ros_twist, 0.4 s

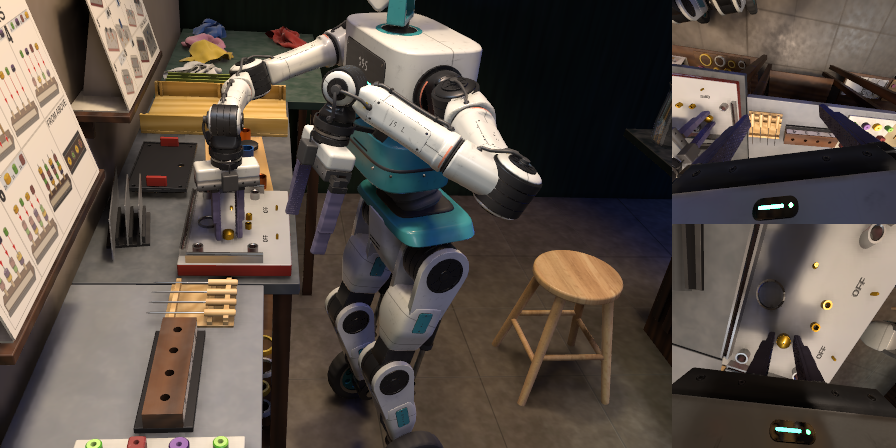R 471 79 52, -1 1 -100, -100 5 1, 34. L 396 351 212, 21 0 -98, 0 100 0, 128. Base. Camera 746 1279 806, -35 -79 -51, -93 37 7

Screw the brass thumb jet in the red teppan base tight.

right_twist: {linear: {x: 0.000, y: -0.001, z: 0.000}, angular: {x: 0.00, y: -0.02, z: 2.04}}
right_gripper: {position: 0.034}
left_twist: {linear: {x: 0.000, y: 0.000, z: 0.000}, angular: {x: 0.00, y: 0.00, z: 0.00}}
left_gripper: {position: 0.128}
cmd_vel: {linear: {x: 0.000, y: 0.000}, angular: {z: 0.000}}
